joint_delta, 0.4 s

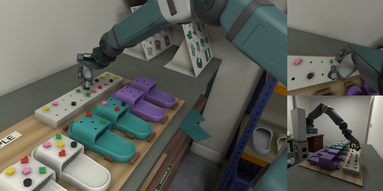R joints 91 63 66 14 19, 69 -740 73, 19 -4 -98, -28 -96 -2, 13, tips 17 27 106, 17 67 108, 7 44 74. Torso joints 705. Base. Camera 496 -75 518, -66 -57 -50, -71 68 16

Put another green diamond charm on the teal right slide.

R501568429476528501t500500501i500500500m500500500 B500500500
